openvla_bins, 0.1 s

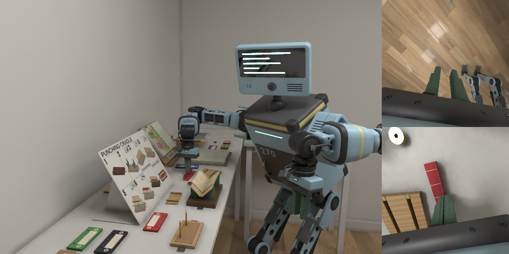R -16 226 1610, 0 98 19, -95 -5 29, 0. L 320 251 904, 1 98 20, -37 -18 91, 20. Base. Camera 562, -1 -98 -19

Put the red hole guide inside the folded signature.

128 121 127 128 128 128 0 128 128 128 128 128 128 47 128 128 128
